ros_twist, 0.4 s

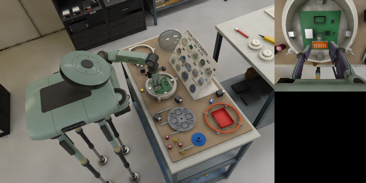R 514 119 73, 1 0 -100, 0 -100 0, 56. Base. Camera 236 -816 1312, 9 60 -80, 93 -33 -14

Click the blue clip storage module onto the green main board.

twist: {linear: {x: 0.075, y: -0.088, z: 0.166}, angular: {x: 0.01, y: 0.07, z: -0.70}}
gripper: {position: 0.048}
cmd_vel: {linear: {x: 0.000, y: 0.000}, angular: {z: 0.000}}
